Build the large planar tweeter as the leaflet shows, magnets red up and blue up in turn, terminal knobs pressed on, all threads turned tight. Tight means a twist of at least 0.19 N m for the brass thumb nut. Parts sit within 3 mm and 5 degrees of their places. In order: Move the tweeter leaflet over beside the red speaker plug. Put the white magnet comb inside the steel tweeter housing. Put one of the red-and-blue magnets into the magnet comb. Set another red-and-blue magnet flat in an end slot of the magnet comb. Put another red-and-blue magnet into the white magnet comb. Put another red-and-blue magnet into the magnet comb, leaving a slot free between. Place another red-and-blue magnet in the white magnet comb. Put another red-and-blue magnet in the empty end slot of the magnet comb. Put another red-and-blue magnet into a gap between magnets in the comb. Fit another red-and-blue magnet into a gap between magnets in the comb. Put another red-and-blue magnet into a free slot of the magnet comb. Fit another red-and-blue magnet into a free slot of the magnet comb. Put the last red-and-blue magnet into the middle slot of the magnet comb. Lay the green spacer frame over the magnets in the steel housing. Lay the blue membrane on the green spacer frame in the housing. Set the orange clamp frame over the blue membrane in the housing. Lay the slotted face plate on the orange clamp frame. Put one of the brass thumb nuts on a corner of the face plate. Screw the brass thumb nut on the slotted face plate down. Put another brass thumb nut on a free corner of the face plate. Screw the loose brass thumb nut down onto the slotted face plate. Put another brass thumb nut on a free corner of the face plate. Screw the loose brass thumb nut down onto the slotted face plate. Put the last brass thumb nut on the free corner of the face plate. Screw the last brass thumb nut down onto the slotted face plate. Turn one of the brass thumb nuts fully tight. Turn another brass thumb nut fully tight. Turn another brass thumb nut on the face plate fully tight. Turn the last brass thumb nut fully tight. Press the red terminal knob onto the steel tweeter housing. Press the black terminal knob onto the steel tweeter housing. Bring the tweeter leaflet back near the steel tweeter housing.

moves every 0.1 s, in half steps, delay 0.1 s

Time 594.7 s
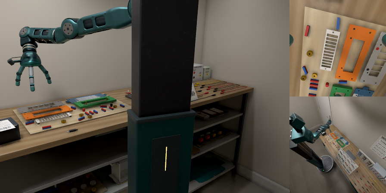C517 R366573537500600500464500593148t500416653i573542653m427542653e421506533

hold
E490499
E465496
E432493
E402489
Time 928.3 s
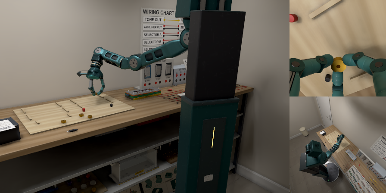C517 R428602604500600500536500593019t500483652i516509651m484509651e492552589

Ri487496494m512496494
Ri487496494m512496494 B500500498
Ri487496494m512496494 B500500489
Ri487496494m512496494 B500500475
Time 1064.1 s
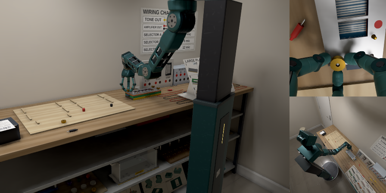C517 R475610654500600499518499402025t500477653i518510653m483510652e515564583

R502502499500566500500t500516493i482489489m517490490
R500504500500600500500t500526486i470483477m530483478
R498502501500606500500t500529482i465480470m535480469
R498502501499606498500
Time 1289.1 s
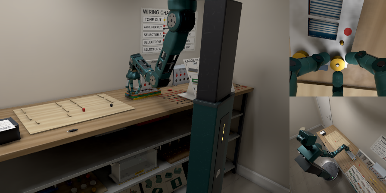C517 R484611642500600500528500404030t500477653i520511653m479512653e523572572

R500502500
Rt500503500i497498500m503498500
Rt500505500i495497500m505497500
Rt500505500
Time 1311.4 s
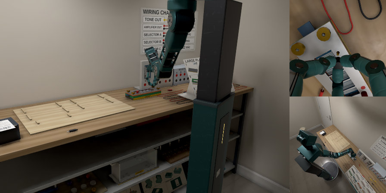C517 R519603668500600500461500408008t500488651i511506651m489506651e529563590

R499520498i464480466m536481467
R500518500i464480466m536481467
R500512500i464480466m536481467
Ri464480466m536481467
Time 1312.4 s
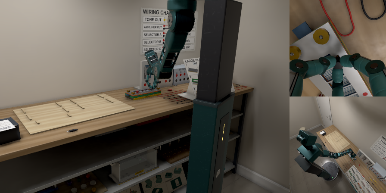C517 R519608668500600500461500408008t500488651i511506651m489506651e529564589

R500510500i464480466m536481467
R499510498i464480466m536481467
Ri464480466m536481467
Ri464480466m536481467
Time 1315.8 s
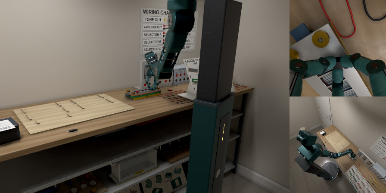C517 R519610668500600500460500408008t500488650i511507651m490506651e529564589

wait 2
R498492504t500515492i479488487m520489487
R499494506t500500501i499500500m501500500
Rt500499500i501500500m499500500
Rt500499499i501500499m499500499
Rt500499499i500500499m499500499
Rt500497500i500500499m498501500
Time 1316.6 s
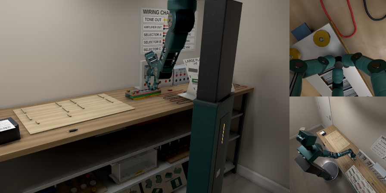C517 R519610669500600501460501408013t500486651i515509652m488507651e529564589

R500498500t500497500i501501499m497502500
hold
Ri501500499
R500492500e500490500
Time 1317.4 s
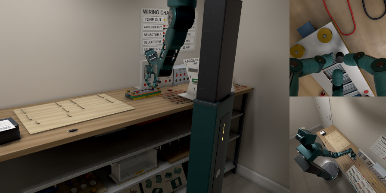C517 R519603669500600501460501408022t500481651i517510652m483510652e529557589

R500452500e499458503
R500460500e500460500
R500462500e500460500
R502462499e500460500
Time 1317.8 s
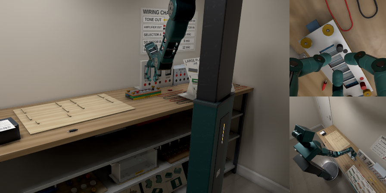C517 R519593669500600501461501408025t500479652i518511652m482510652e529548590

R501470497e501460497
R499484498t500499500e501472497
hold
hold
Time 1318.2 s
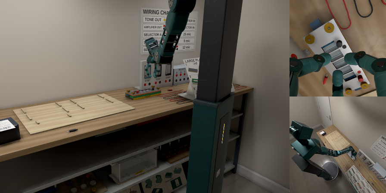C517 R519588669500600501460501408026t500478652i518511652m482510652e529542589

hold
hold
hold
B499500503
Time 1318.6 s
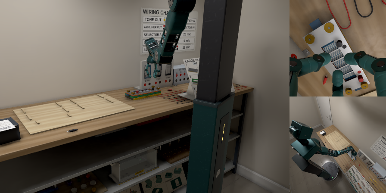C517 R519588669500600501460501408026t500478652i518511652m482510652e529542589

B498500508
R500500500 B496500515
B494500522
B492500528
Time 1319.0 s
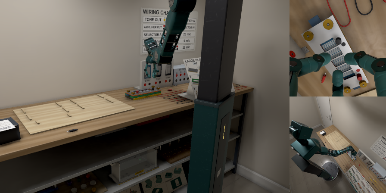C517 R515588667500600501463501407026t500478652i518511652m482510652e528542587

B490500534
B488500540
R499498498 B487499546
B486499551
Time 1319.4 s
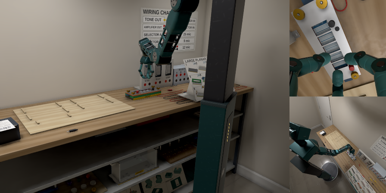C517 R504588658500600501474501403026t500478652i518511652m482510652e525542580

B484499556
B483499560
B482499566
B480499570
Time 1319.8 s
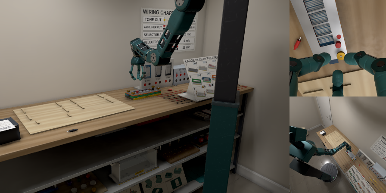C517 R487588643499600501492501400026t500478652i518511652m482510652e523542569

R500500498 B479499574
B479498576
B478498579
B477498580
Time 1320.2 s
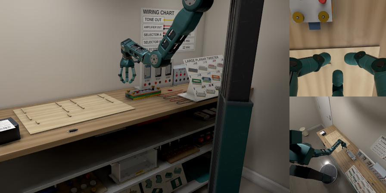C517 R471588618499600501515501401026t500478652i518511652m482510652e522542554

B477498581
B477498583
B477498583
B477498583
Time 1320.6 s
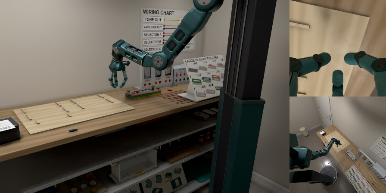C517 R460588588499600501539501408026t500478652i518511652m482510652e526542539

B477498583
B477498582
B478498580
B478498578
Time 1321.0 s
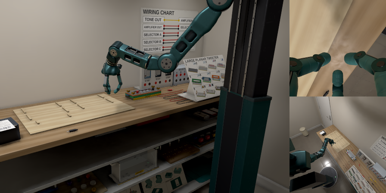C517 R457588556499600501561501421026t500478652i518511652m482510652e533542525

B479498574
B480498571
B482498567
B483498563
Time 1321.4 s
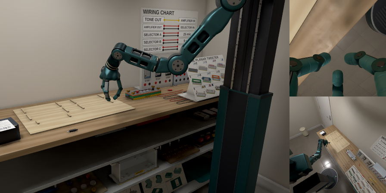C517 R461588528499600500577501436026t500478652i518511652m482510652e542542515

B484498559
R499500501 B485498554
B486498548
B488499542
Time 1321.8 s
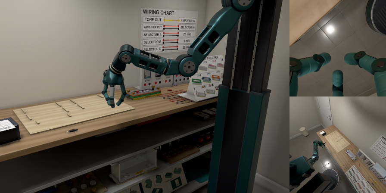C517 R469588507499600500587501451026t500478652i518511652m482510652e550542509

B490499536
B492499531
R498502501 B494499525
B496499519
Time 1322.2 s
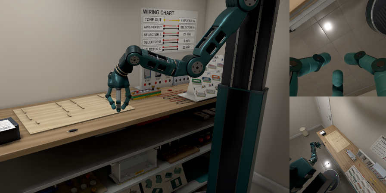C517 R475587496499600500592501460026t500478652i518511652m482510652e555542506

B497499513
B498499506
B493499494
B482499479
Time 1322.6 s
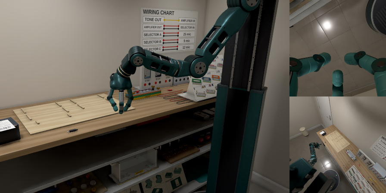C517 R477588494499600500593501463026t500478652i518511652m482510652e557542507

R500498504 B468500461
R503494512 B456502442
B446503430
B440504424
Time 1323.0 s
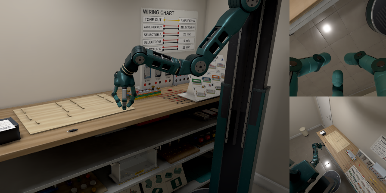C517 R482588520499600501588501453026t500478652i518511652m482510652e564542529

R505498503 B439505422
R503500497 B439505423
B443505430
B449505438
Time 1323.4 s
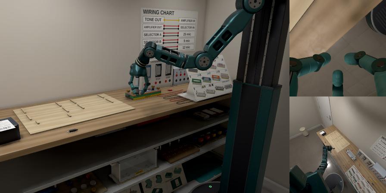C517 R499588570499600500577501436026t500478652i518511652m482510652e581542560

B459504451
R498500496 B471503468
B485502484
R491504487
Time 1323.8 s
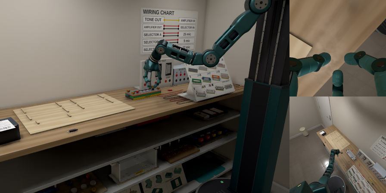C517 R515587598498600500568501426026t500478652i518511652m482510652e591542574

hold
hold
R501500503
hold
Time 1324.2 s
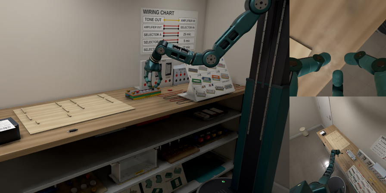C517 R513588596499600501568501426026t500478652i518511652m482510652e591542574

hold
hold
hold
hold
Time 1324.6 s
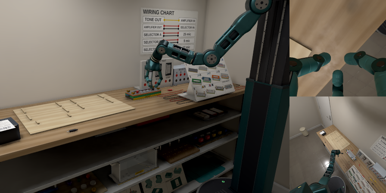C517 R514588597499600500568501426026t500478652i518511652m482510652e591542574

B500500500 E499500
E491500
E471498
E441497
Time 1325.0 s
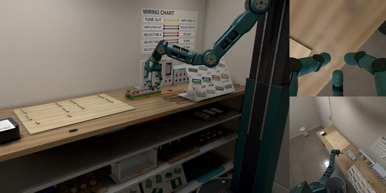C517 R514588597499600500568501426026t500478652i518511652m482510652e591542574

E409495
E381493
E360492
E349491
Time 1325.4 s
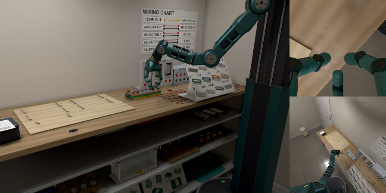C517 R514588597499600500568501426026t500478652i518511652m482510652e591542574

E348491
E358492
E378493
E405495
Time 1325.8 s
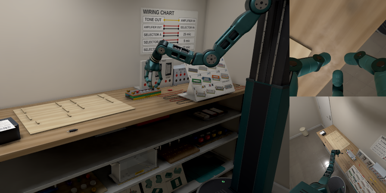C517 R514588597499600500568501426026t500478652i518511652m482510652e591542574

E440497
hold
hold
hold
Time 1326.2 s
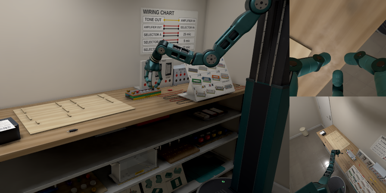C517 R514588597499600500568501426026t500478652i518511652m482510652e591542574

hold
hold
hold
R501470501t500499500i502501500m498501500
R503436503t500493500i507504500m493504500
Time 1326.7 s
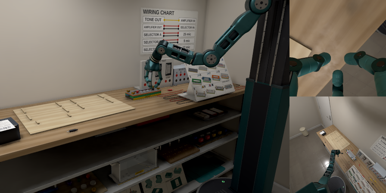C517 R514585597499600500568501426027t500478652i519511652m482511652e591542574

R507406507499504499500t500488500i511506500m489507500
R516390516497506497500t500486500i513507500m487508500
R528388531496510496500
R544400547494516494500
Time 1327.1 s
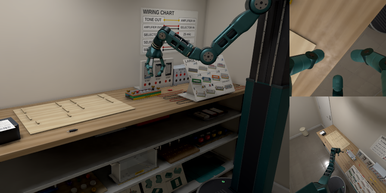C517 R518563600499600499564500423056t500463653i531518652m469518652e586538577

R561422564493522493500
R573446577492526491500
R579468585492530491500
R580486592493530490500
